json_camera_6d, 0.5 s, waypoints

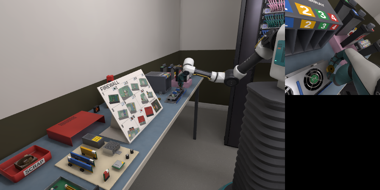R 328 -83 1416, 6 94 33, -14 -32 94, 18, tips 16 32 123, 23 66 125, 7 64 124, -10 41 57, -22 41 51. Base. Camera 479, -6 -94 -34
{"arm": {"position": [0.328, -0.083, 1.416], "rotation": [-0.989, 0.098, -0.113, -0.139, -0.323, 0.936], "gripper": 0.018, "thumb": [0.016, 0.032, 0.123], "index": [0.023, 0.066, 0.125], "middle": [0.007, 0.064, 0.124], "ring": [-0.010, 0.041, 0.057], "little": [-0.022, 0.041, 0.051]}, "base": [0.000, 0.000, 0.000]}

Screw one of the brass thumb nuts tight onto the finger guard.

{"arm": {"position": [0.326, -0.084, 1.417], "rotation": [-0.701, -0.201, 0.685, 0.711, -0.280, 0.645], "gripper": 0.003, "thumb": [0.017, 0.037, 0.122], "index": [0.023, 0.062, 0.125], "middle": [0.007, 0.061, 0.124], "ring": [-0.010, 0.043, 0.056], "little": [-0.021, 0.041, 0.051]}, "base": [0.000, 0.000, 0.000]}
